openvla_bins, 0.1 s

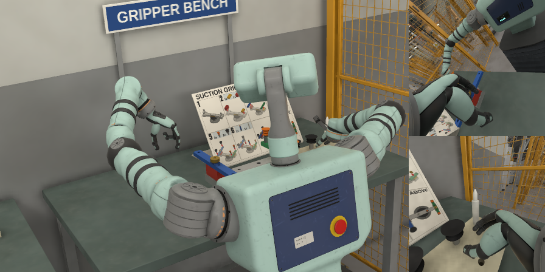R 445 26 2071, -44 51 74, 71 -30 64, 33, tips 13 16 104, 17 62 105, 4 62 105. L -113 31 1662, 7 93 35, -100 6 4, 31, tips 13 -9 104, 13 -70 105, 6 -37 62. Base. Camera 845, -7 -93 -36

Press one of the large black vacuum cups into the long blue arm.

122 129 136 128 128 128 105 128 128 128 128 128 128 128 128 128 128 128 128 128 128 128 99 128 128 128 128 128 128 128 128 128 128 128 128
